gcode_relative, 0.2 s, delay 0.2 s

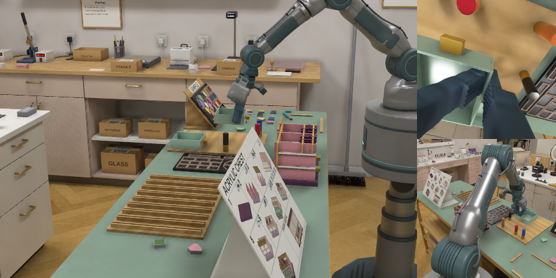R 628 317 966, 22 4 -98, -15 99 0, 2. Base. Camera 72 2249 1522, 31 -90 -30, -95 -33 -1

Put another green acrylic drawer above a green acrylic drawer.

G91 G1 X-48.0 Y5.3 Z4.5 A0.0 B0.0 C0.0 S0.0
